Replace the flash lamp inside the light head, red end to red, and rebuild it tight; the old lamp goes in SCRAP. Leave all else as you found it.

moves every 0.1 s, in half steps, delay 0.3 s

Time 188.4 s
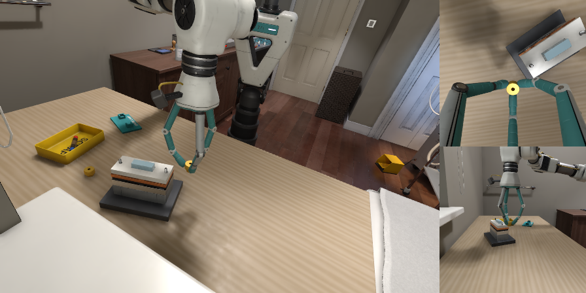C534 R492576347500600500467500595018t500485699i513508699m486508699e452501431

Rt500517494m523487490
R498500501
hold
hold
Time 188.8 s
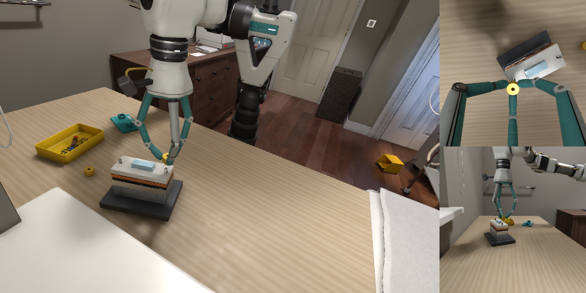C534 R481573346500600500460500592018t500485699i513508699m486508699e449501433

hold
R504504500
R504512500
R504518498
R502520499
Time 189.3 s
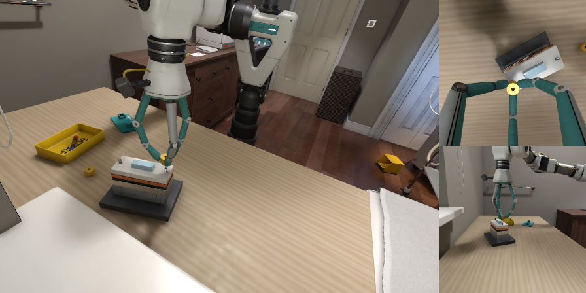C534 R481574346500600500460500592018t500485699i513508699m486509699e449501433

R503518501e503508497
R503516501
hold
hold
